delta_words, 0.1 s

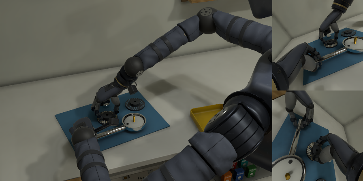R -105 901 1093, 0 100 0, -99 0 -13, 35, tips 14 21 124, 24 71 125, 6 72 125, -10 43 56, -22 42 51. L -146 901 972, 19 91 38, 46 26 -85, 13, tips 15 -31 124, 22 -58 125, 4 -60 124, -12 -60 121, -28 -56 109. Base. Camera 926, 0 58 81, 100 0 0

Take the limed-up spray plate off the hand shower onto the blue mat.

R left 1 up 4 away 1 open 9t500495500i500506500m500505500r500499502l500499502 L down 1 tipaway 0 close 13t503471488i499510497m500511495r500503499l500500500 B500500500
